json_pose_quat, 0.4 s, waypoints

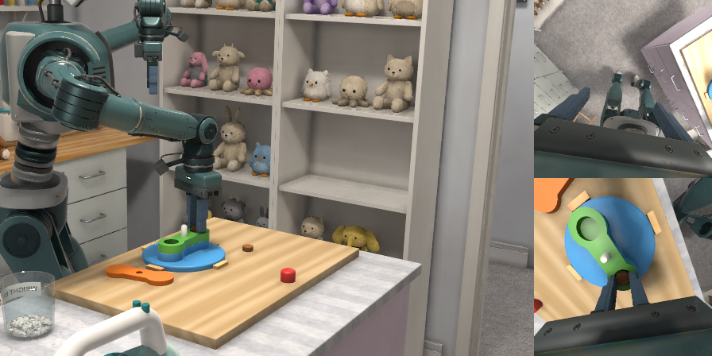R 335 -362 82, -1 0 -100, -49 87 1, 22. L 263 118 316, 0 0 -100, 0 -100 0, 110. Base. Camera 166 -1948 585, 19 95 -24, 98 -19 3
{"right": {"position": [0.335, -0.362, 0.082], "rotation": [0.006, 0.255, -0.967, -0.001], "gripper": 0.022}, "left": {"position": [0.263, 0.118, 0.316], "rotation": [0.000, 1.000, 0.000, 0.000], "gripper": 0.110}, "base": [0.000, 0.000, 0.000]}

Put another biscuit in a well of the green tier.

{"right": {"position": [0.335, -0.362, 0.079], "gripper": 0.032}}
